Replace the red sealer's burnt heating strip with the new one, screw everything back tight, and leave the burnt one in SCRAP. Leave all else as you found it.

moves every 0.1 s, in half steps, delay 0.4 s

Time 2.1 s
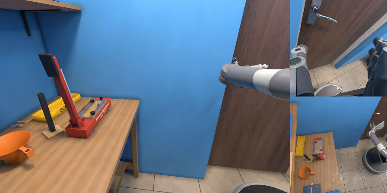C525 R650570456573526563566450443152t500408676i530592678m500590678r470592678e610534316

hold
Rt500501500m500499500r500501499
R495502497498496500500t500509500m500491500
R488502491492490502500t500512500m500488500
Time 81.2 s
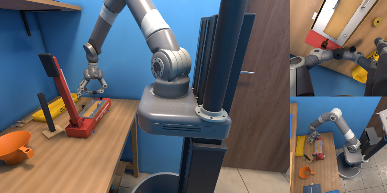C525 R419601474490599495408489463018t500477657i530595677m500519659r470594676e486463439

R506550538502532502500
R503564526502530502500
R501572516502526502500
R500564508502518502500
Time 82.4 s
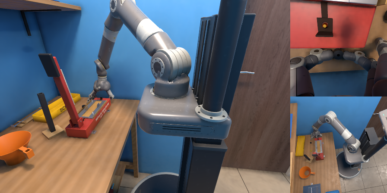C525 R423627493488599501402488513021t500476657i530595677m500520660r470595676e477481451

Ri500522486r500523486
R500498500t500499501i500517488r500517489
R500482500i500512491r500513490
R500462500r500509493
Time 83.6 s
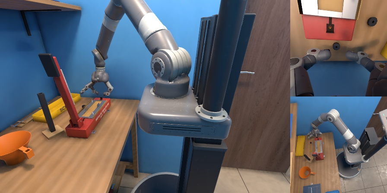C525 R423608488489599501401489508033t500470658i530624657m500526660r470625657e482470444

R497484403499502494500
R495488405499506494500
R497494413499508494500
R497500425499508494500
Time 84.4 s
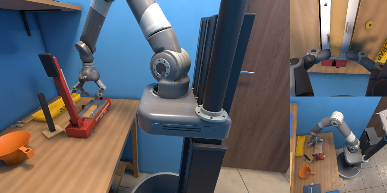C525 R423596450497600501400497509033t500470658i530625657m500526660r470625657e483453419

hold
hold
Rm500501501
Rt500493508i500495504m500508508r500495504
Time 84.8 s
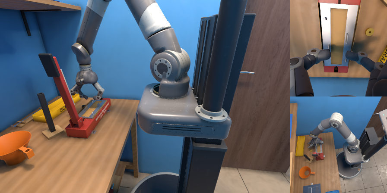C525 R422597444498600500401498513033t500470658i530625657m500526660r470625657e482453415

Rt500475518i500485512m500528518r500485512
Rt500452519i500474517m500549518r500474517
Rt500450512i500472517m500554510r500472517
Rt500462503i500479511r500479511
Rt500478498
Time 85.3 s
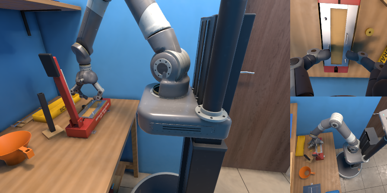C525 R422597444498600500401498513036t500469659i530624658m500528662r470624658e481453415

Rt500489497m500505499
hold
Rt500502499i500495500m500497500r500495500
R500504500t500511499i500487500m500488500r500487500
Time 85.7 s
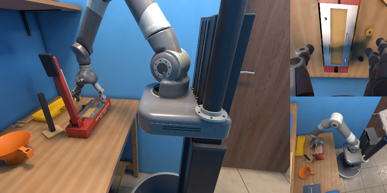C525 R422597444498600500401498513144t500418679i530595676m500585679r470595677e481453415

R500508500
R500510500t500510499i500489499m500490499r500490499
R500510500t500507499i500489499m500490499r500489499
R500512500t500507500i500495500m500491500r500496500
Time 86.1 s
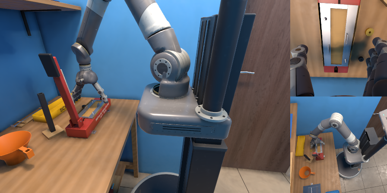C525 R422597444498600500401498513152t500409676i530591678m500590678r470591678e481453415

R500512500t500506500i500495500m500496500r500495500
R500512500t500498500
R500510500t500500501i500494500m500497500r500494500
R500510500t500502500i500498500m500498500r500498500
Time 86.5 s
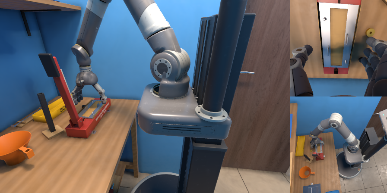C525 R422599444498600500401498513129t500422676i530574678m500575678r470574678e480454416

R500512500t500502500m500500499
R500512500t500508500i500498500m500498500r500497500
R500512500t500503499i500501500m500500499r500501500
R500510500t500504500i500499500m500497500r500498500
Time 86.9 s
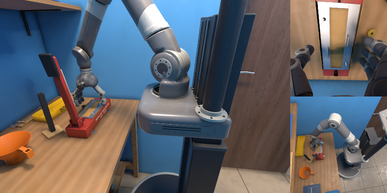C525 R422601444498600500401498513122t500425676i530570678m500570678r470570678e479455417

R500510500t500500499i500502500m500501500r500501500
R500512500t500499500i500501500r500501500
R500512500t500503500i500495500m500495500r500496500
R500510500t500512500i500487500m500487500r500488500
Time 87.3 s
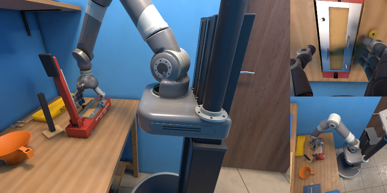C525 R422604444498600500401498513115t500430676i530567678m500568678r470567678e477457418

R500508500r500488500
Rt500501500i500500501m500500501r500501500
Rt500501500i500502500m500502500r500503500
Rt500507501i500498500m500498500r500500501
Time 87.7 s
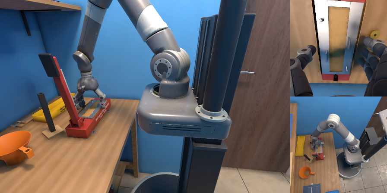C525 R422607444498600500401498513114t500430676i530567678m500568678r470567678e476458419

Rt500513501i500494500m500494500r500494500
hold
R498498500t500516500i500491500m500491500r500491500
R498492500
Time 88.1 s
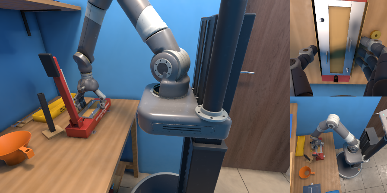C525 R422608444499600500401498513104t500434676i530561678m500561678r470562678e475458419

R498486500i500491500m500491500
R500478500r500493500
R500472500
R500468500
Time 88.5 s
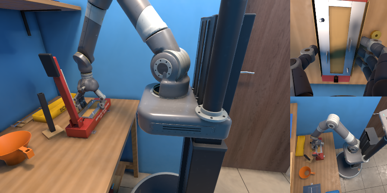C525 R423608444499600500401499513100t500436676i530559678m500559678r470559678e475458419

R502466502
R513460504499502504500
R532456506498504509500
R561464510498506513500
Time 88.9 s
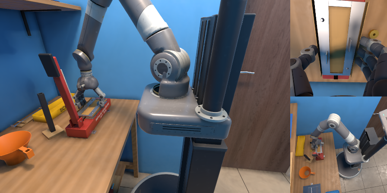C525 R422604444498600500401498513099t500436676i530558678m500558678r470558678e477456418

R584480514500506512500
R597496515500506508500
R596508513499504504500
R592522512498500500500
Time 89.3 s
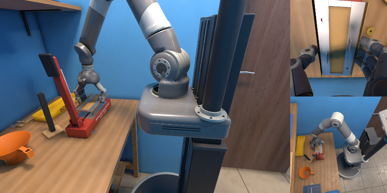C525 R426596445495600500401495514099t500436676i530558678m500558678r470558678e485451415

R589532515499498496500
R579546517500496492500
R567558517500496488500
R548570517502496487500
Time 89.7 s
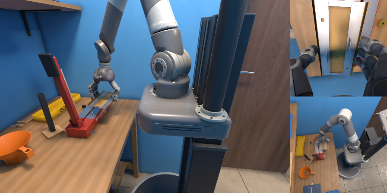C525 R445595448488599500402488518099t500436676i530558678m500558678r470558678e499445414

R533574514502496489500
R518564507500496492500
R507546503
R500528500502498498500
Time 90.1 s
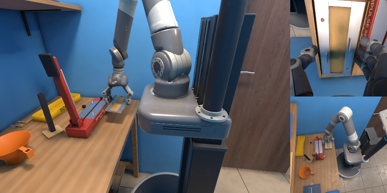C525 R463605452492600499402492516099t500436676i530558678m500558678r470558678e500448422

R500518500t500512500i500494500m500494500r500495500
R500514498t500504500i500498500m500498500r500498500
R500510498t500499500i500501500m500501500r500501500
Rt500498500i500502500m500502500r500502500
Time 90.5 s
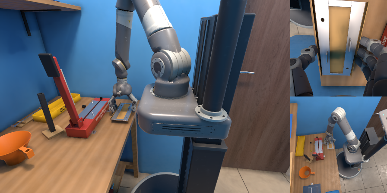C525 R468619453498600499401498513099t500436676i530558678m500558678r470558678e491456432

Rt500497500i500504500m500504500r500504500
Rt500496500i500505500m500505500r500505500
Rt500491500i500510500m500510500r500512500
Rt500491500r500513500
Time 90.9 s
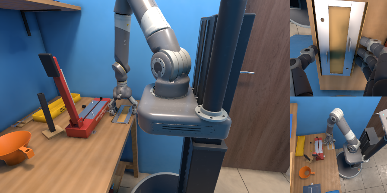C525 R468623453498600500401498512101t500435676i530559678m500559678r470558678e488459434

R500494500t500492499m500506500r500509499
R500480502t500497500r500502500
R498458502t500501500r500498500
R493434504t500503500
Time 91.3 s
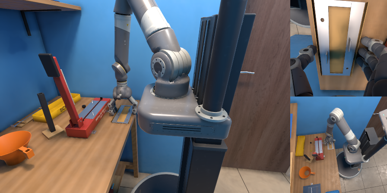C525 R468623453498600500401498513108t500432676i530563678m500563678r470563678e487459434

R481422508
R467428517
R461444520
R469464518
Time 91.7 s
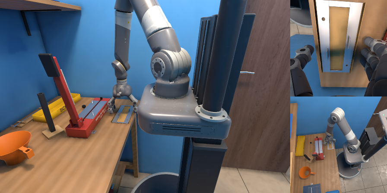C525 R468620454498600500401498513122t500424676i530570678m500570678r470573678e490456431

R482482512
hold
R496498501
hold
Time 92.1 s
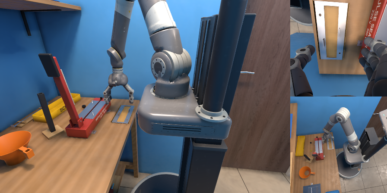C525 R462604456498600500401498512120t500427676i530570678m500570678r470571678e497449421

R500500500
Rt500499500i500503500m500501500r500502500
Rt500494501i500515498m500506500r500511498
Rt500488502i500535492m500513501r500529493
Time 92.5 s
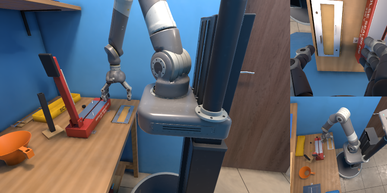C525 R459601458498600500401498512119t500427676i530570678m500570678r470571678e497448420

Rt500484500i500543485m500517500r500542486
Rt500490501i500533485m500514500r500541482
Rt500493500i500519488m500508499r500527484
Rt500495499i500511492
hold
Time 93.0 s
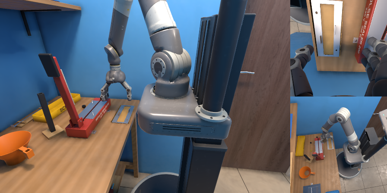C525 R459601458498600500401498513131t500422677i530585677m500576679r470582677e497448420

Ri500505496r500505496
Rt500506499m500492500r500504496
R500498500t500511500m500488500
R496498501t500511500m500488500r500503497
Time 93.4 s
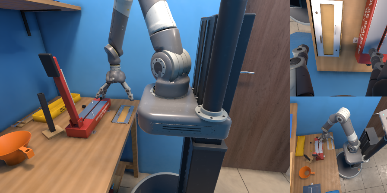C525 R459601458498600500401498513152t500410677i530620661m500590678r470621660e497448420

R493498504t500510499m500489499
R491498506t500508500m500489500
R489496506t500507500m500489500
R485496507t500506500m500488500
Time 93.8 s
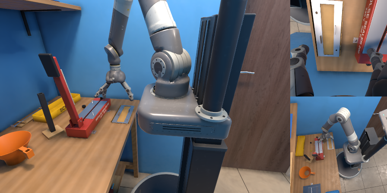C525 R459601458498600500401498513146t500414676i530624657m500583679r470621661e497448420

R480498510t500507499m500488500
R478500513t500507499m500488500
R476500513t500508499m500488500
R474500513t500508500m500488500
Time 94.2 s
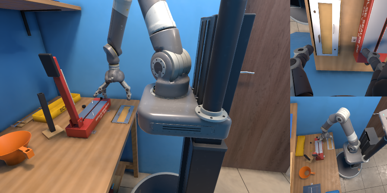C525 R457600459498600500401498513124t500424676i530624657m500571678r470620661e496449421

R471498516t500509500m500488495
R469500516t500510500m500488489
R467500517t500510500m500487483
R469500516500502500500t500510500m500489487
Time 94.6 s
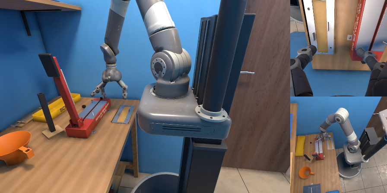C525 R452600462499600500401499513099t500432676i530624657m500555678r470621661e494450422

R469500516t500509499m500489492
R469500516500500500500t500512493m500490498
R468502515t500512488m500494499
R469502516t500512484m500496500
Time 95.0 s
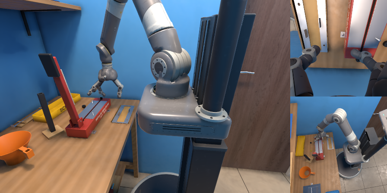C525 R446600465499600500401499512076t500441676i530624657m500541671r470621661e490452424

R469504516502500500500t500512487
R471504516t500509492
R472504514500500500500t500507497m500499500
R474506513t500506500
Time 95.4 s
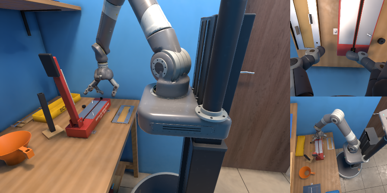C525 R438600469499600499401499513047t500456671i530624657m500526660r470621661e486455426

R476506513t500498503
R482508510t500499500i500498502m500496498r500503497
R485510507t500503500i500501500m500500499r500504496
R489510506t500504499i500499501m500497499r500504497
